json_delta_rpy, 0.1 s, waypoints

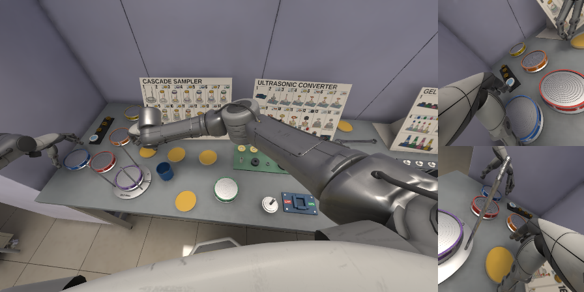R 637 269 860, 1 1 -100, 57 82 2, 100, tips 9 -9 133, 24 106 137, 6 111 135, -11 111 132. L 634 584 866, 0 0 -100, -97 26 0, 104, tips 8 15 130, 25 -113 134, 7 -118 132, -11 -119 128. Base. Camera 128 -8 1483, 58 -10 -81, -16 -99 0

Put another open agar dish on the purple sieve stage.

{"right": {"position": {"x": 0.4, "y": 0.7, "z": -11.1}, "rotation": {"roll": -0.2, "pitch": -0.1, "yaw": 0.5}, "thumb": {"thumb_x": -0.5, "thumb_y": 0.0, "thumb_z": -0.1}, "index": {"index_x": 0.3, "index_y": 4.9, "index_z": -1.7}, "middle": {"middle_x": 0.0, "middle_y": 0.1, "middle_z": 0.0}, "ring": {"ring_x": 0.0, "ring_y": 0.1, "ring_z": 0.0}}, "left": {"position": {"x": -0.9, "y": 0.1, "z": -11.3}, "rotation": {"roll": -0.2, "pitch": -0.1, "yaw": -0.4}, "thumb": {"thumb_x": 0.0, "thumb_y": -0.3, "thumb_z": 0.7}, "index": {"index_x": -0.4, "index_y": -3.9, "index_z": -3.0}, "middle": {"middle_x": -0.1, "middle_y": 0.0, "middle_z": 0.4}, "ring": {"ring_x": 0.1, "ring_y": 0.4, "ring_z": 0.0}}, "base": {"forward": 0.3, "left": 0.9, "turn_left": 0.0}}
